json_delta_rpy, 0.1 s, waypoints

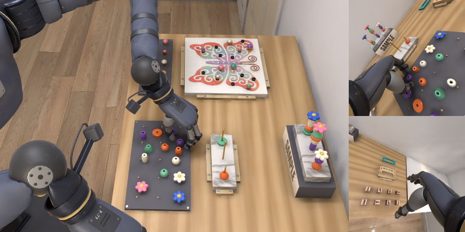R 588 -186 242, 0 0 -100, 100 0 0, 96, tips 15 -12 123, 21 106 124, 4 106 125, -13 107 122, -28 104 102. L 501 241 20, 0 0 -100, -100 2 0, 31, tips 15 -24 124, 24 -70 125, 6 -70 125, -10 -40 66, -22 -39 60. Camera 782 -426 890, -28 62 -73, 91 41 0

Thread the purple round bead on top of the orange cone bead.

{"right": {"position": {"x": 0.9, "y": 0.8, "z": 1.1}, "rotation": {"roll": 0.0, "pitch": -0.1, "yaw": 0.0}}, "left": {"position": {"x": 0.0, "y": 0.0, "z": -4.0}, "rotation": {"roll": 0.1, "pitch": -0.5, "yaw": 0.0}, "grip": 0.25, "thumb": {"thumb_x": 0.0, "thumb_y": -4.0, "thumb_z": 0.0}, "index": {"index_x": 0.0, "index_y": 4.0, "index_z": 0.0}, "middle": {"middle_x": 0.0, "middle_y": 4.0, "middle_z": 0.0}, "ring": {"ring_x": -0.5, "ring_y": 0.0, "ring_z": -1.0}, "little": {"little_x": 0.6, "little_y": 0.0, "little_z": 0.8}}}
